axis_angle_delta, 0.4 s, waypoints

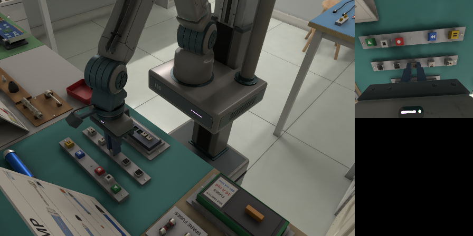R 516 147 31, 1 0 -100, 5 -100 0, 13. Camera 783 598 610, -55 -49 -67, -71 70 7

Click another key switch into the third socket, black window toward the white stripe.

position: 0.0 0.0 0.2; rotation: -0.10 0.72 0.68 0.1; gripper: 0.6
